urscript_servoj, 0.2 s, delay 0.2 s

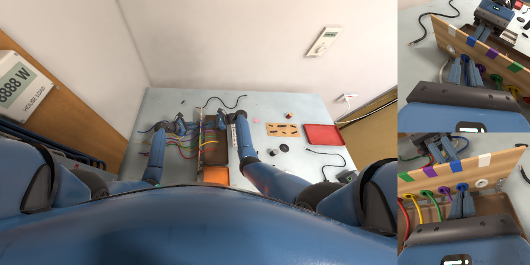R joints 0 20 65 57 -88 86, 550 -29 41, 0 84 -54, 100 0 -1, 7. L joints 2 1 91 57 -69 106, 534 55 59, 41 -77 -49, -88 -47 0, 19. Torso joints 671. Base. Camera 95 3 798, 47 2 -88, 5 -100 0
servoj([0.0022, 0.3432, 1.1419, 1.0018, -1.5291, 1.5019]) # right
rq_move(235) # right
servoj([0.0322, 0.0195, 1.5890, 1.0023, -1.1973, 1.8424]) # left
rq_move(204) # left
set_torso([0.671])
set_base([0.000, 0.000, 0.0000])

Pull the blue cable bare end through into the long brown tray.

servoj([0.1050, 0.3356, 1.2239, 0.8688, -1.6446, 1.4999]) # right
rq_move(254) # right
servoj([0.1738, 0.1458, 1.5130, 0.9575, -1.4158, 1.7776]) # left
rq_move(179) # left
set_base([0.000, 0.000, -0.0002])
